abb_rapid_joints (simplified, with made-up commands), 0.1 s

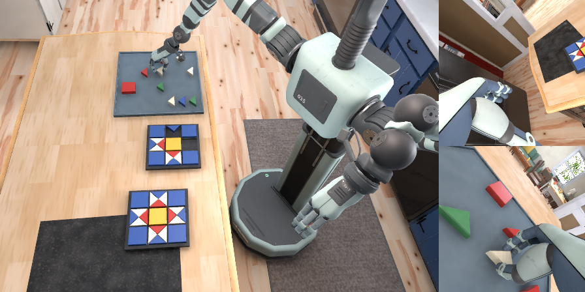R joints 148 53 -50 97 -22 8 -35, 360 -630 32, 1 0 -100, 87 -49 1, 18, tips 13 24 104, 20 54 105, 5 55 105, -8 34 53. L joints 170 46 45 102 72 -25 -41, 473 278 415, 0 0 -100, -100 0 0, 81, tips 13 10 103, 18 -89 104, 3 -89 105, -11 -90 102. Torso joints 829. Base. Camera 820 349 1021, -38 -42 -82, -82 57 8
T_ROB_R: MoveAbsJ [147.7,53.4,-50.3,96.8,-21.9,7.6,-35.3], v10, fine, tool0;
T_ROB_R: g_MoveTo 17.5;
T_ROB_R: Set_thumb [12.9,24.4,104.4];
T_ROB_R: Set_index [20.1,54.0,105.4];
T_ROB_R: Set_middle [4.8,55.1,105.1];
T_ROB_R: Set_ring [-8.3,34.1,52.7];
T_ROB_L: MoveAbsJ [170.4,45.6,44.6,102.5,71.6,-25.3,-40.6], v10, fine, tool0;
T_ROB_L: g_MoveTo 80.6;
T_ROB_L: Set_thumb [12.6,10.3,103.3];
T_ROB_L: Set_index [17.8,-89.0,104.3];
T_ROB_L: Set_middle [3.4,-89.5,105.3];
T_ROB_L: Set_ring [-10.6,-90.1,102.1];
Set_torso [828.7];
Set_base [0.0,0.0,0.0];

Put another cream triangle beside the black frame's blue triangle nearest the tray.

T_ROB_R: MoveAbsJ [149.6,51.2,-52.0,98.2,-22.1,6.8,-34.4], v100, fine, tool0;
T_ROB_R: g_MoveTo 3.0;
T_ROB_R: Set_thumb [13.6,34.0,101.8];
T_ROB_R: Set_index [19.2,48.5,104.3];
T_ROB_R: Set_middle [4.8,50.7,103.4];
T_ROB_R: Set_ring [-8.3,34.1,50.8];
Set_base [0.1,0.0,0.0];
